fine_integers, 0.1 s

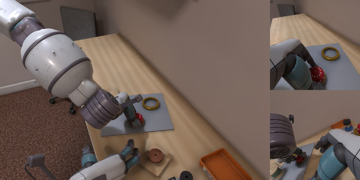R 614 199 101, 30 81 -50, 94 -35 1, 105, tips 21 -5 154, 30 121 155, 6 121 154. L 757 336 35, 45 -7 -89, -17 -99 -1, 32, tips 21 -21 153, 21 -94 155, 9 -55 93. Camera 559 -123 570, 31 72 -63, 91 -42 -2
61364,19927,10095,-18963,-13279,-11036,10525,2134,-463,15368,2981,12110,15464,585,12092,15444,75694,33599,3529,30104,-2579,7331,3248,2101,-2124,15303,2143,-9366,15471,876,-5459,9288

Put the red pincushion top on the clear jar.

61377,19927,10087,-18964,-13277,-11035,10572,2150,-500,15362,2976,12133,15459,585,12115,15443,75708,33610,3532,30104,-2578,7329,2791,2152,-2417,15303,2193,-8867,15471,875,-5461,9299
